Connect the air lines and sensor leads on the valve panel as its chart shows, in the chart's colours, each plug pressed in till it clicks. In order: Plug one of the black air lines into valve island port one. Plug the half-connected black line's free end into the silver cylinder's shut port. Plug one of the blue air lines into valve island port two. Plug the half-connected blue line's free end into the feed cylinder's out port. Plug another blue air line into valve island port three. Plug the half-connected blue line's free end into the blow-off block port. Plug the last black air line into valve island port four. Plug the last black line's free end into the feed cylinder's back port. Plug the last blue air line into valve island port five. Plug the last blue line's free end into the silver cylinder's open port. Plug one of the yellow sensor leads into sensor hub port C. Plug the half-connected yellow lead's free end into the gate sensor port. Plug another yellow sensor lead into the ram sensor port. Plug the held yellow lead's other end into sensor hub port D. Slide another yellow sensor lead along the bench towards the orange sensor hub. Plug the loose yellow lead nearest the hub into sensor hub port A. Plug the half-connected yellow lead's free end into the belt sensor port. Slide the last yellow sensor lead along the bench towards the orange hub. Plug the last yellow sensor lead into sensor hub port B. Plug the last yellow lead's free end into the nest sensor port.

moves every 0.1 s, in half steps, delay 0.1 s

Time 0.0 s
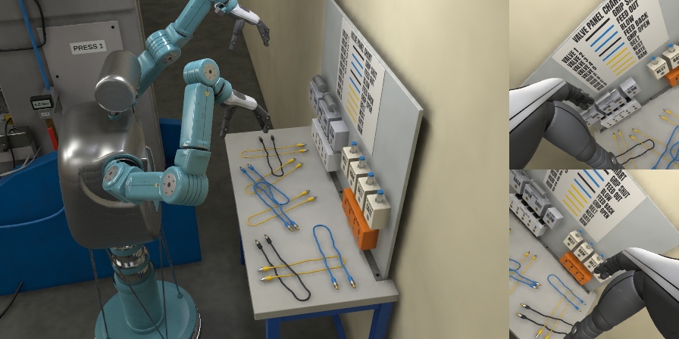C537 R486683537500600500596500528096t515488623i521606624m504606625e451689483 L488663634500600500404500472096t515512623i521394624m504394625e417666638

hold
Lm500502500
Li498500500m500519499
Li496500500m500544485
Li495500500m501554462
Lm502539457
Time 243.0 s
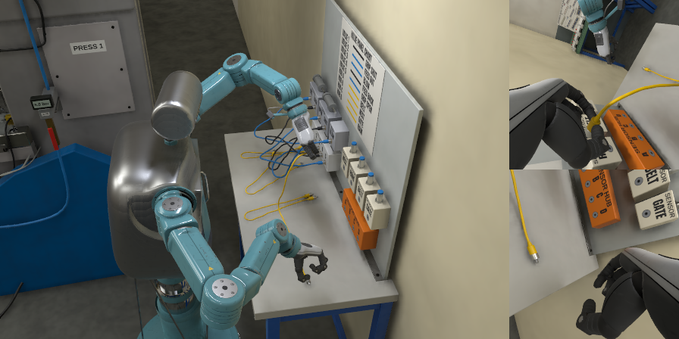C537 R536781488521592466586500551013t517528606i517567608m506544575e479724425 L540730571543590507485500599002t518465606i520442608m507454562e478694651

R501584516502532500500
R500576508
R498546500
R500516498500500500500
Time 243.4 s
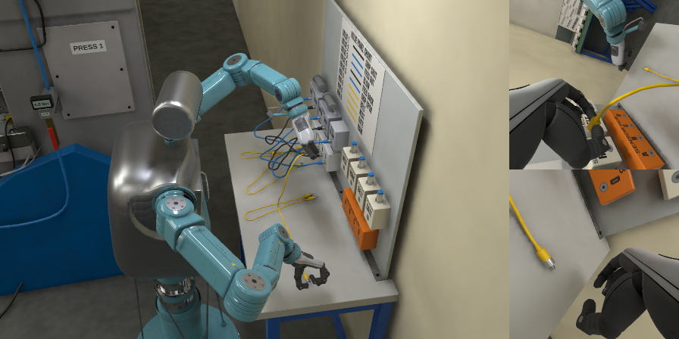C537 R536798492511592463596500529013t517528606i517567608m506544575e490732434 L540730572543590507485500599002t518465606i520442608m507454562e478694651

R500502500
hold
hold
hold
hold
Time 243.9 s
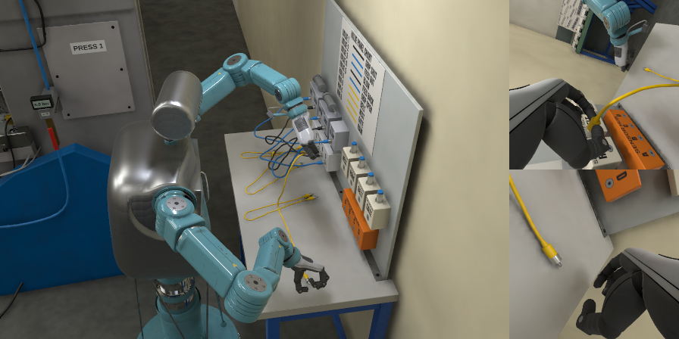C537 R536801491511592463596500529013t517528606i517567608m506544575e490733434 L540730571543590507485500599002t518465606i520442608m507454562e478694651

hold
hold
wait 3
R497486532490500496500
R492472566478498493500
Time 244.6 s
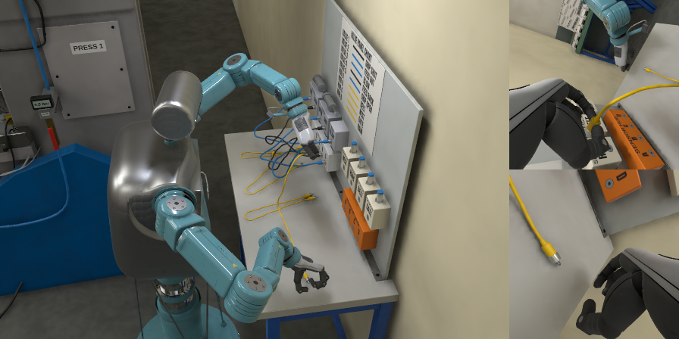C537 R536801491511592463596500529013t517528606i517567608m506544575e490733434 L540730571543590507485500599002t518465606i520442608m507454562e478694651

R489466592468496491500e590508615
R487478594466496491500e585510633
R490516566474498491500
R495552532
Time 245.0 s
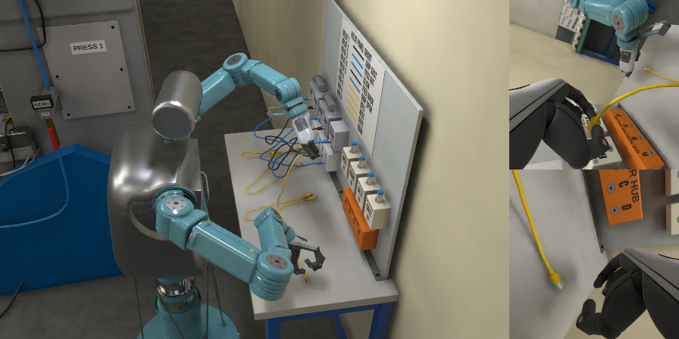C537 R534795507517583447595500531013t517528606i517567608m506544574e506735454 L540730572543590507485500599002t518465606i520442608m507454562e478694651

R500546508
R500520500500498500500
hold
hold
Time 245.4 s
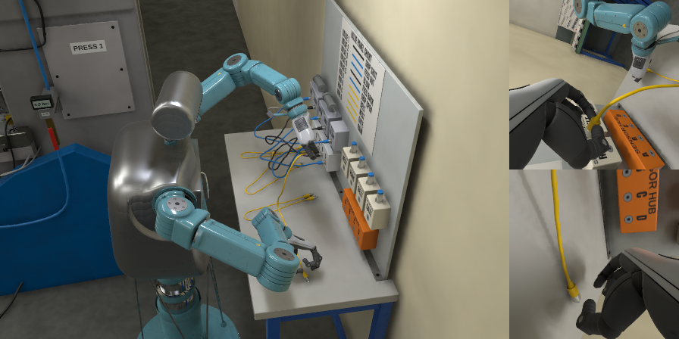C537 R534802511519580443595500531013t517528606i517567608m506544574e508740461 L540730571543590507485500599002t518465606i520442608m507454562e478694651

hold
R500502502
R500518504
R500536508498500500500
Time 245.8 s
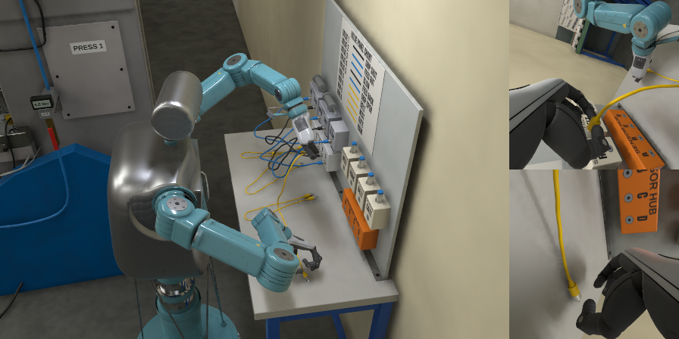C537 R534803511519580443595500531013t517528606i517567608m506544574e508740461 L540730571543590507485500599002t518465606i520442608m507454562e478694651

R500542506
R498536502
R498522500
hold
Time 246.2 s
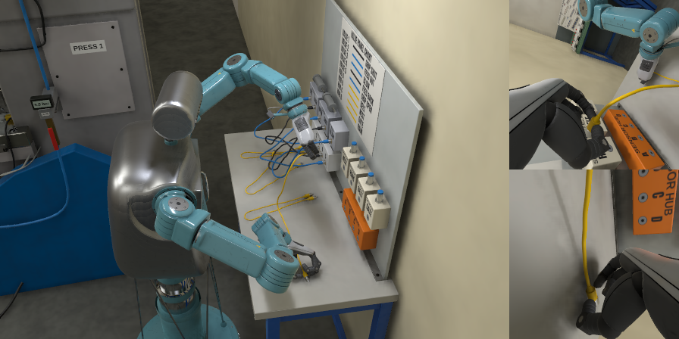C537 R534810512519579442595500531013t517528606i517566608m506544574e508744464 L540730572543590507485500599002t518465606i520442608m507454562e478694651

hold
Rt500503500i500497500
Rt500505500i500495500
hold
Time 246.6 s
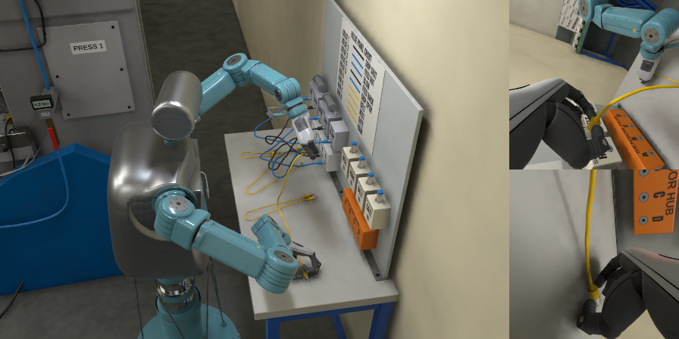C537 R534810512519579442595500531011t517529606i517566608m506544574e508745464 L540730571543590507485500599002t518465606i520442608m507454562e478694651

Ri501495500
Ri501495500
Rt500501500
Rt500502500i500496500
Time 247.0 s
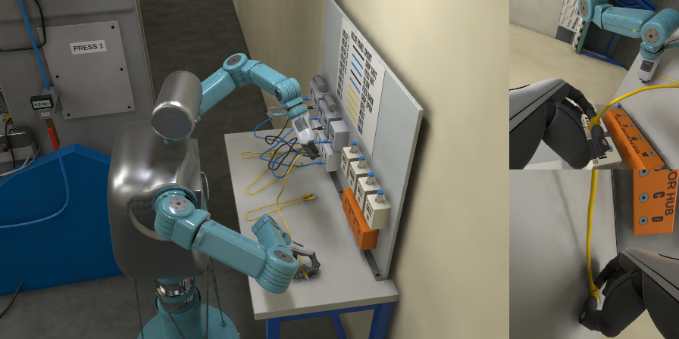C537 R534810512519579442595500531004t517533606i518560607m506544574e508745464 L540730571543590507485500599002t518465606i520442608m507454562e478694651

Rt501499500i499500500
Rt501505497i501494497m500500498
Rt502512494i502488494m500500497
R500498500t502516491i503485491m500500497
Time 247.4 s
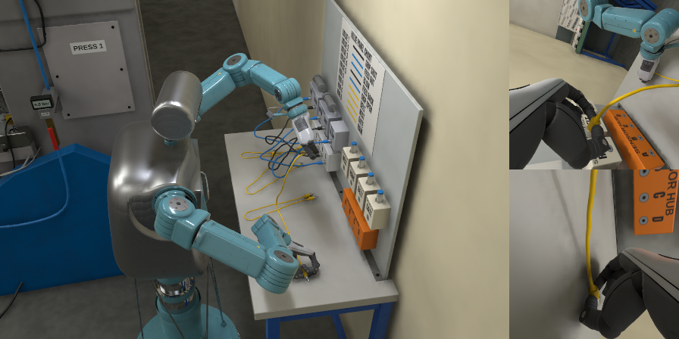C537 R534810512519579442595500531002t517534605i518559607m506544573e508745464 L540730571543590507485500599002t518465606i520442608m507454562e478694651

R498478502m500500497e506484502
R498456506t502515492i503485492m500500497e508472500 Lt502492496m500501501
R498442508t501510495i501489494m500500497e508470500
R498444508t501506498i501493497m500500497e508474500
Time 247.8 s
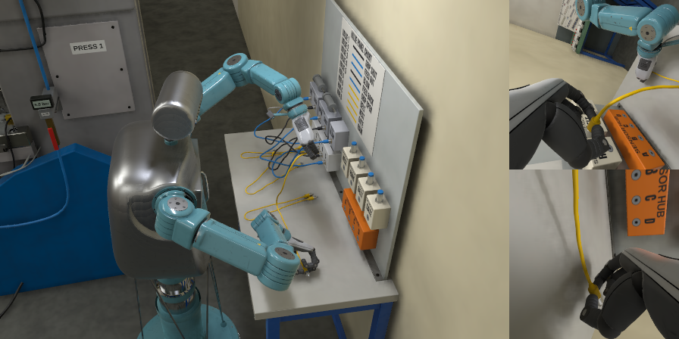C537 R533805513519579442595500532001t518535605i519558607m506544569e509742464 L540730571543590507485500599002t519465606i520442608m507455562e478694651

R498464506m500500497
Rm500500497
Ri501492496m500500497
hold
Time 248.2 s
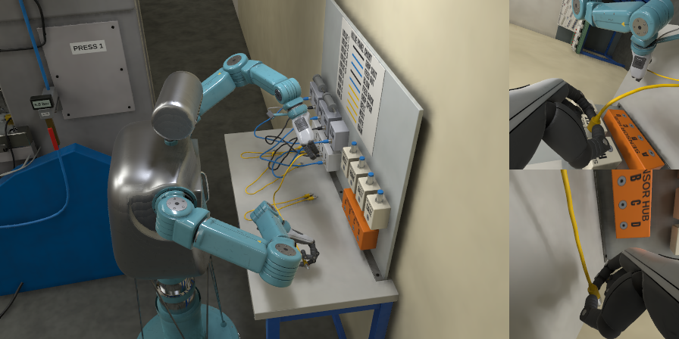C537 R533798514519579442595500531001t518535606i519558608m506544565e510739464 L540730571543590507485500599002t519465606i520442608m507455563e478694651

Rm500501498
hold
R500484500 L504514496
R500454500 L513542484
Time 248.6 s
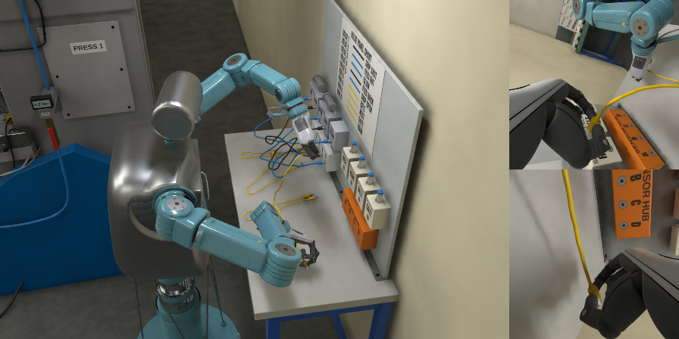C537 R533798514519579442595500531002t518535606i519558608m506545563e510739464 L540730571543590507485500599002t519465606i520442608m507455563e478694651

R502422500 L521572475500502500500
R502402500e506436492 L527592467e529534473
R502390500500498500500t501507497i501491495e506408494 L529602465
R500386500502490502500t501509496i502490494e497402484 L529604463500502498500t501491496i500509495
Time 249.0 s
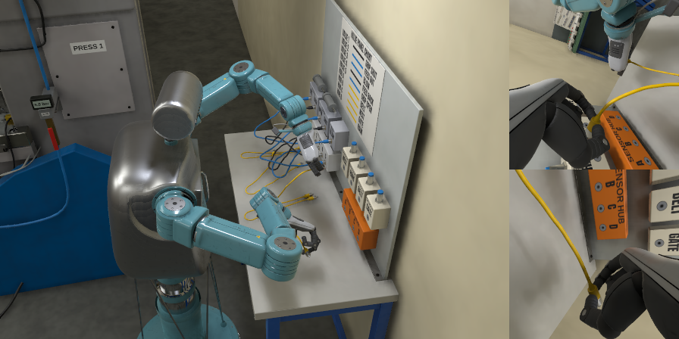C537 R533781514520579442595500532002t518535606i519558608m506545563e511731463 L545746566543590507485500599002t519465606i520442608m507455563e483699647

R498392500504476504500e483422461 L529606463t501489495i501511493
R498404500506458506500e466442439 L531604461t501487494i502512493
R500420498506446506500t501511495i501488493e451458418 L531604461498502500500t502486493i503513492
R502438498508440506500t501513494i501487492 L531602463498504498500t502484492i503515491
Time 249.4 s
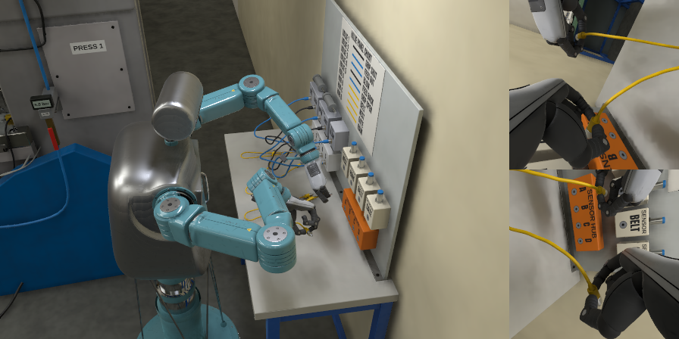C537 R533760514529582450586501552002t518535606i520558608m506545563e507714455 L551768558543590506486500599001t519465606i518442607m507455563e490709639

R502456498508438506500t502514492i503485490 L531600465t502483490i504516489
R506470496508436508500t502516491i503484489 L535594469500502498500
R514476493508436510500 L541576480t501483491
R520482491506436510500 L550552494
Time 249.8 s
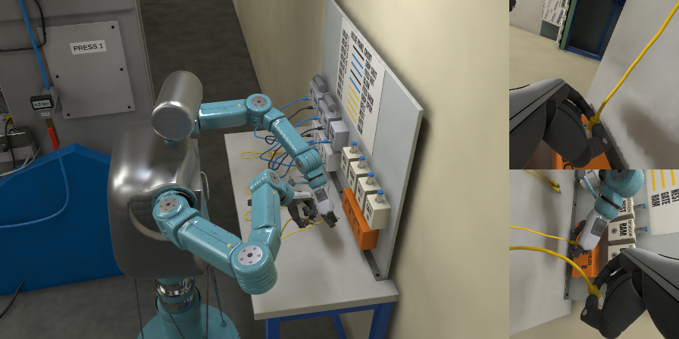C537 R534752514543585471554502584001t517535605i519558607m506545563e495712438 L558788551544590505489500599001t520464606i518442607m507455563e495723629

R526488489506438510500t503515492 L546528502
R533494485504438510500 L526512505
R541498481504438510500 L508504502
R553500478504440510500 L502500500t501487494i503514492m500500499
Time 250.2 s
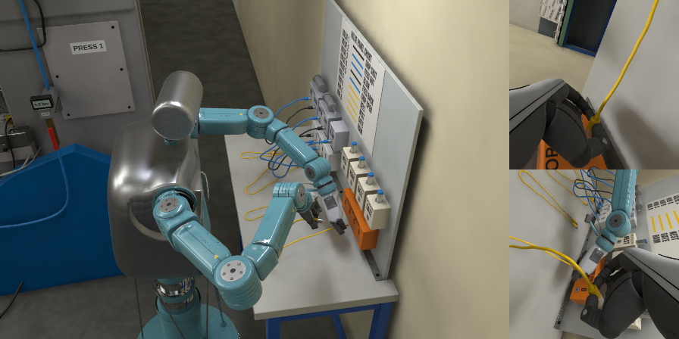C537 R540749513544589493512502599001t517535605i519558607m506545563e486715429 L565793551544590505489500599001t520464606i518442607m507455563e496731623

R563500474504452508500e525506519 Lt500491496i502510494m500499499
R571500471502472504500e527500523 Lt500494498i502508496e500494498
R559500474 Lt500493497
R530500487
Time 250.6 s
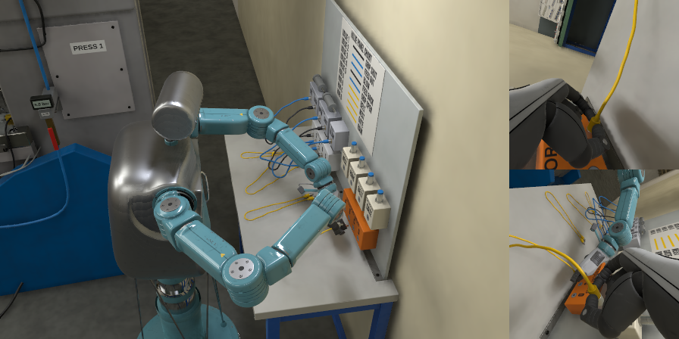C537 R553749507540591507485499599001t517535605i519558607m506545563e489716432 L566793551544590505488500599002t519465607i519442607m507454562e496731623

hold
Rt502512494i502487491m500500499
Rt501508497i501490494m500501499
R500500498t502505498i501492495
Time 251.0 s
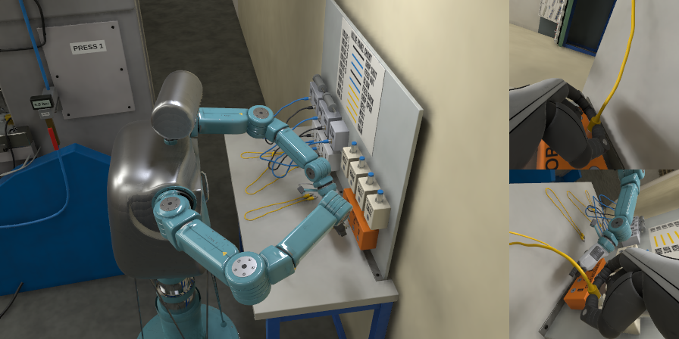C537 R556749507540591506484500599001t517535605i519558607m506545562e491716434 L565793551544590505488500599002t519465607i520442608m507454562e496731622

hold
Rt501506498
hold
hold
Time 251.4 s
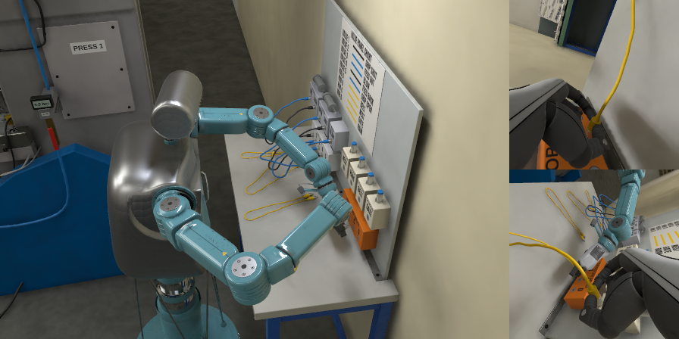C537 R556749506540591506485500599003t518534606i519558607m506546562e491716434 L565793551544590505488500599002t519465607i520442608m507454562e496730622

hold
L510502494500500502500
L516506489500498504500
L516506491
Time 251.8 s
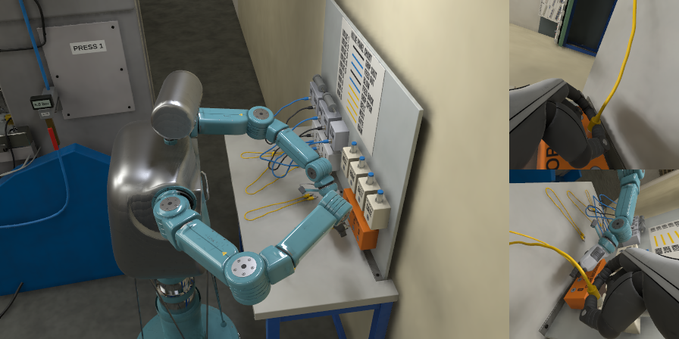C537 R556749506540591506485500599003t518534606i519558607m506546562e491716434 L567794551544590505488500599002t519465607i520442608m507454562e496731621

L514502497
L514500503
L512500502
L510500502
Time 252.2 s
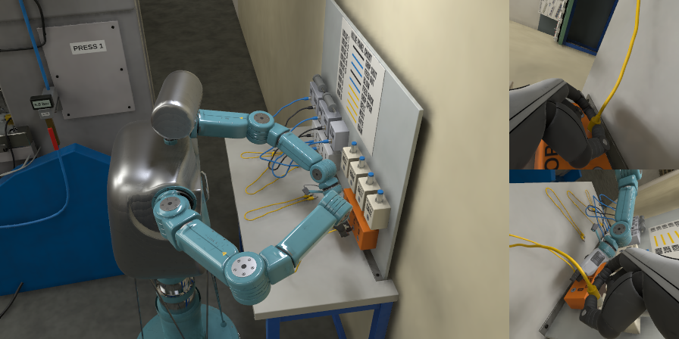C537 R556749506540591506485500599003t518534606i519558607m506546562e491716434 L569794550542590505488500599002t519465607i520442607m507454562e496733617

Lt500491496i501509495m500501501
L504500502t500489495i501511494
Lt500488494i502512493
Lt500486492i502514491
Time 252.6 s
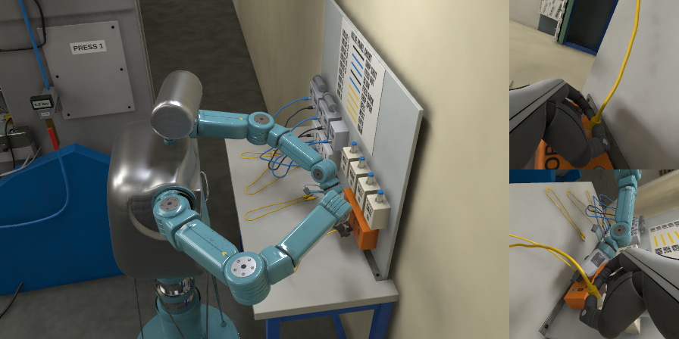C537 R555749506540591506485500599003t518534606i519558607m506546562e491716434 L570794550543590505488500599001t520465606i519442607m507455563e496734616

L504500500500502500500t500484491i500515490
L502500498500508500500t500482490i497515489
L506500500500512500500i501516490
L514500507t501483491
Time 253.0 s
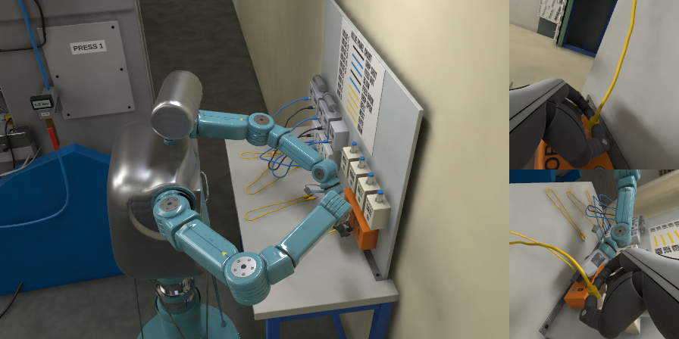C537 R555749506540591506485500599003t518534606i519558607m506546562e491716434 L570794550543590504491500600001t519465606i519443607m507455563e496734616

L520498509
L528498511
L529498515500500498500
L521498515
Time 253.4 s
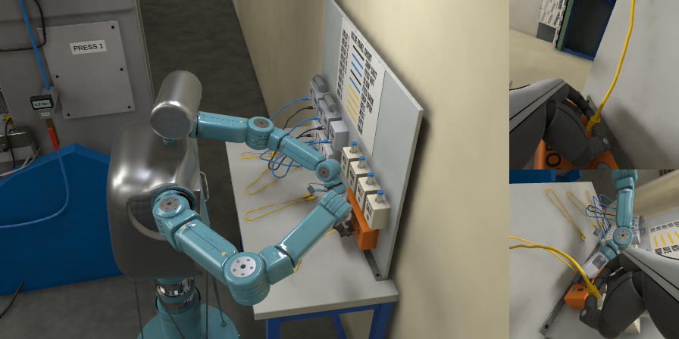C537 R555749506540591506485500599003t518534606i519558607m506546562e491716434 L572795550542591502494500600001t521465605i519443606m507455563e496736613

L517498515
L506498506
L496498500
L496498500
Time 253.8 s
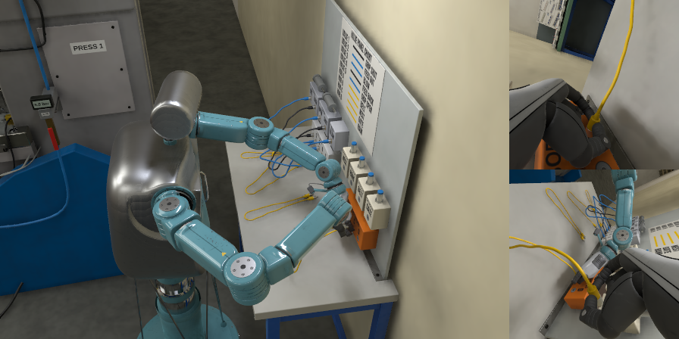C537 R555749506540591506485500599003t518534606i519558607m506546562e491716434 L572795550543590502494500600001t521465605i519443607m507455563e496737613

L498498500
Lt500485492i503514492
Lt500489494i502510494m500499499
hold
R509508518500500498500 Lt500495498i501505498m500500499
R522518547500500494500 L500500500t500501500i500501500m500501501
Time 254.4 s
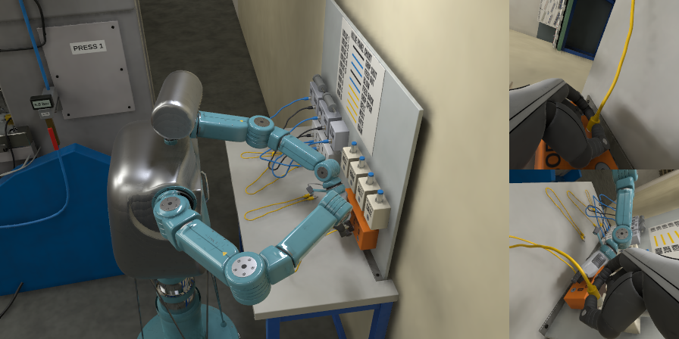C537 R556749506540591506485500599003t518534606i519558607m506546562e491716434 L572794550543590502494500600001t520465606i519442607m507454562e496736615

R536528567502500490500 L488484500i499500500
R545532574502500490500 L470456497t500501500i500499500e503454540
R550530560502498492500t501508497i501491494m500499501 L450428502t500502500i500499499
R555528538t501510496i501489493 L435416516500498500500t499506501i499494499m500501503
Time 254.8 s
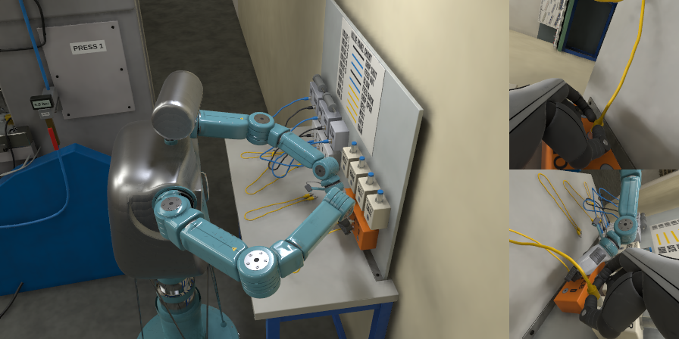C537 R563754518545589507485500599003t518534606i519558607m506546562e498718441 L569790550544590502494500600003t520466606i518441608m507455563e496732618

R543520516500500496500t501512494i502488492e523504531 L431412529500496498500t499505500i499493500m500501506
R522508505t502514493i503486491 L429414537500494496500t498503499m500500506
Rt502515492i503485489 L430414541502494496500m500500506
Rt502510496i500488492m500501499 L430414543502494498500t499500500m500500505e460426565
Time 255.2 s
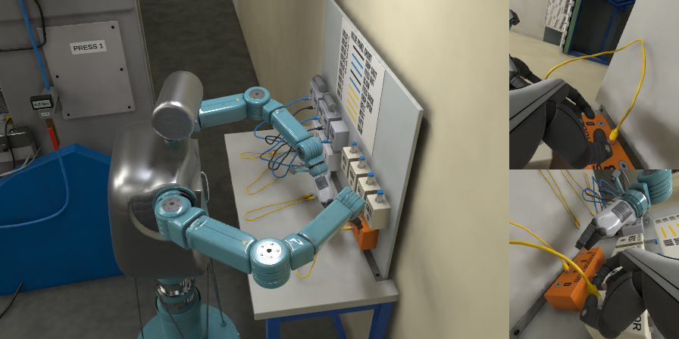C537 R571758523547588508484500599001t517535605i521557607m506545563e503719448 L556773555546589504491500600011t518472606i517435608m507456568e493715634

Rt501506498i500492495 L432414544500494498500m500500504e454432564
Ri502493495 L432414544500494498500e448438560
Rt501506498 L436418542500494496500e450452552
R498502500 L443428536502496498500e454464544
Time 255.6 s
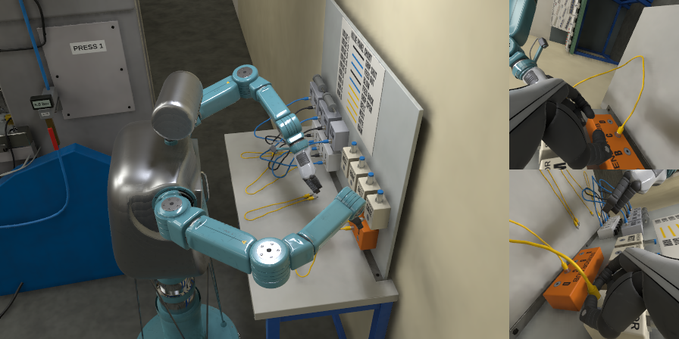C537 R571758523547588508484500599003t518534606i519558607m506546562e503719448 L542755564548587506487500599012t517472606i517434608m507456573e484701648

L461450525502498498500e467474529
L482478511
hold
hold
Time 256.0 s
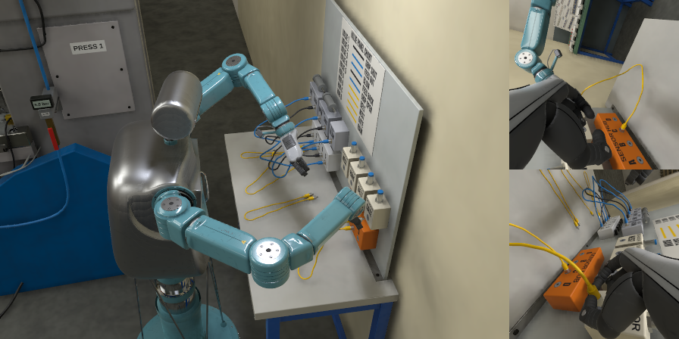C537 R571758523547588508484500599003t518534606i519558607m506546562e503719448 L533744569550586508485500599012t517472606i517434608m507456574e477696654

hold
hold
hold
hold
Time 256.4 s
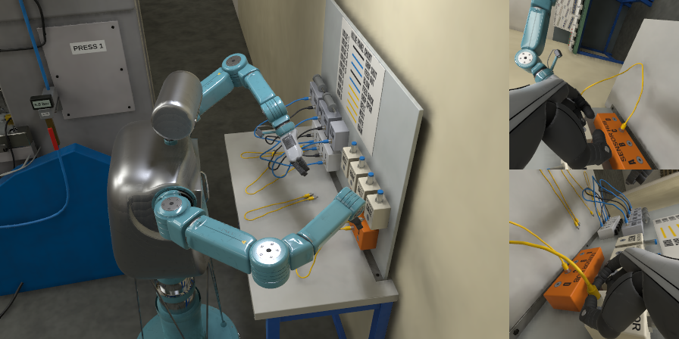C537 R571758523547588508484500599003t518534606i519558607m506546562e503719448 L533744569550586508485500599012t517472606i517434608m507456574e477696654

hold
hold
R506500510498502510500
R509502518497502516500
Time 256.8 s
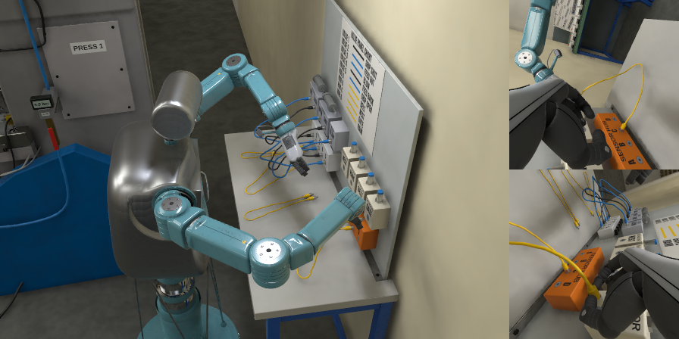C537 R571758523547588507484500599003t518534606i519558607m506546562e503719448 L533744569550587508485500599012t517472606i517434608m507456574e477696654

R513502517
R514502507500500504500
R514500501
R512500502
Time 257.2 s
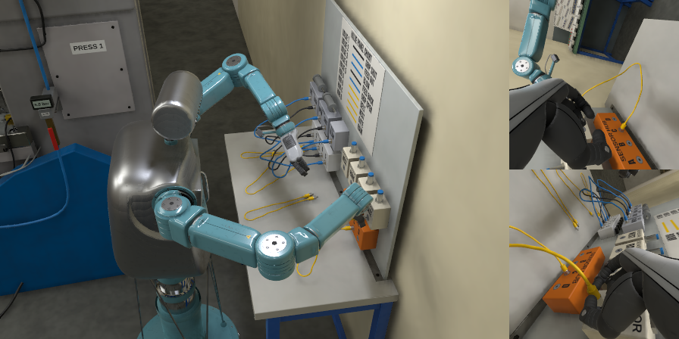C537 R573759526540591506485500599003t518534606i519558607m506546562e507719453 L533744569550587508485500599012t517472606i517434608m507456574e477696654

R510500502
Rt501509496i501491495m500499501
Rt500511495i501490494
Rt501512494i502488493
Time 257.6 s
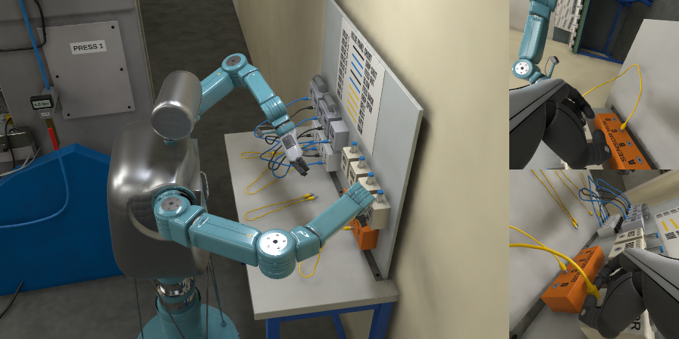C537 R574759526540591506485500599002t519534606i519558607m506545562e507719455 L533744569550586508485500599012t517472606i517434608m507456574e477696654

Rt501514494i503486492
Rt501515492i503485490
R504500498500490500500t501516492i503484490
R506500498500476500500
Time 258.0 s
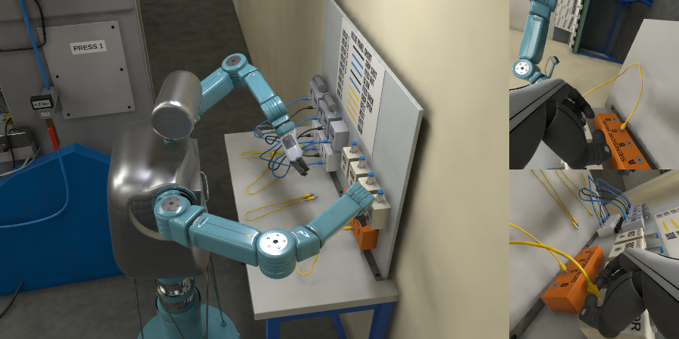C537 R574759526540591507484500599001t519535605i519558607m506545563e508719455 L533744569550586508485500599012t517472606i517434608m507456574e477696654

R510500498500478500500i503484489
R516500501
R522500501
R526500499
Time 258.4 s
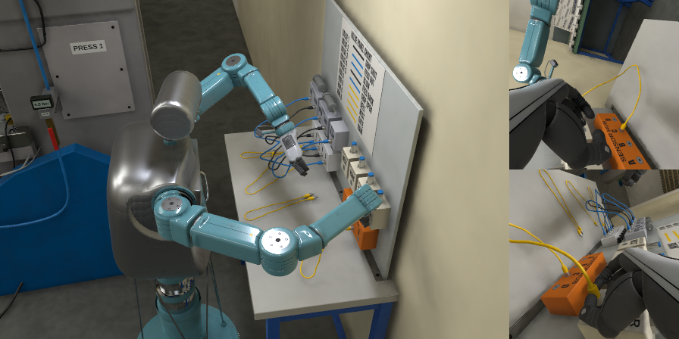C537 R575759526539591511472500596001t519535605i519557607m506545563e509721458 L533744569550586508485500599012t517472606i517434608m507456574e477696654

R524500495
R518498493t500516492i503485491
R510498494
R498498500
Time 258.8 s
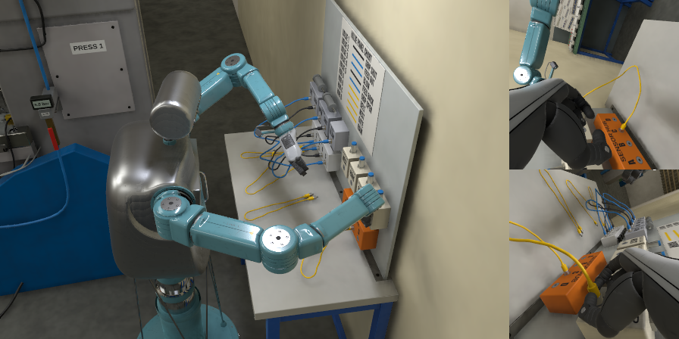C537 R576759526539591511472500596000t520536605i519558607m506545563e510721460 L532744570550586508485500599012t517472606i517434608m507456574e477696654

R494500502
hold
hold
hold
hold
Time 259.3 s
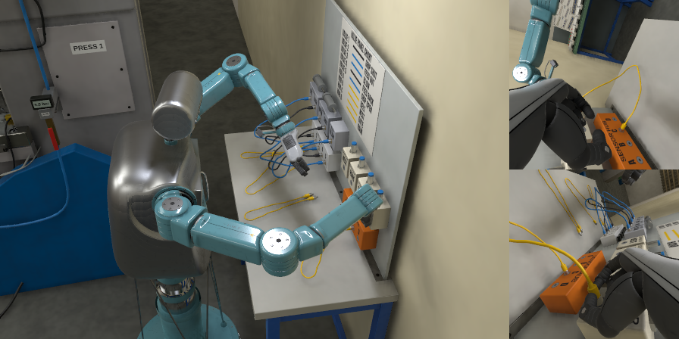C537 R576759526540591511473500596000t519536605i519558607m506545563e509721458 L533744569550587508485500599012t517472606i517434608m507456574e477696654

Rt500510495i501490495 L491500530
R498496500t500502499i500498499 L482500561500498502500
R484476497t500499500i501500500 L473502587
R462452497t501499500i501501500e483472469 L470504595500500502500
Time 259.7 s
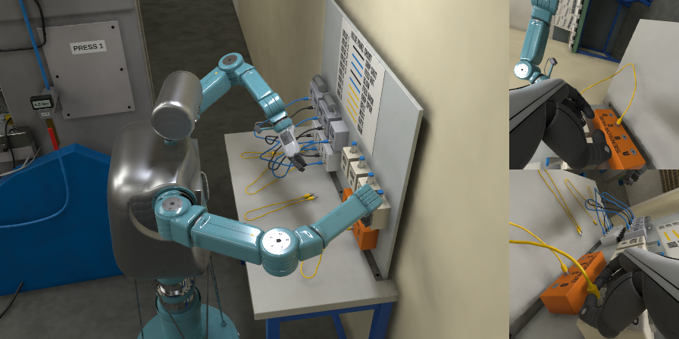C537 R576759526539591511473500596002t519535606i518559608m506545563e509721458 L531744578549587508484500599012t517472606i517434608m507456574e473697659

R434444500500502498500t500498500i500502499e472466451 L468502599500500502500
R414454505500506498500t499494500i499507500m500499504 L468502601500500504500
R403472514502508496500m500498507 L470502601e418532553
R399482520502508496500t499496500i499504500m500499507 L472502599e416528545
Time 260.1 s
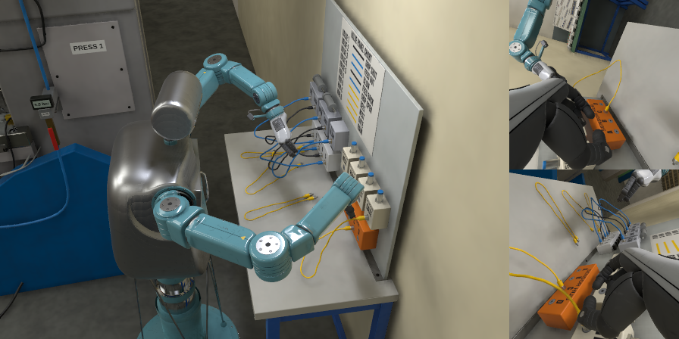C537 R561749527541591510476500597008t519531606i518563607m506544565e504715449 L524745598548588507484500599012t517472606i517434608m507456574e458704673

R395488522502508496500m500500506 L473502589500500502500
R395490522500508496500m500501504 L477502575500500504500
R407492519502508496500m500500503 L486502546
R423494515502508498500m500500502
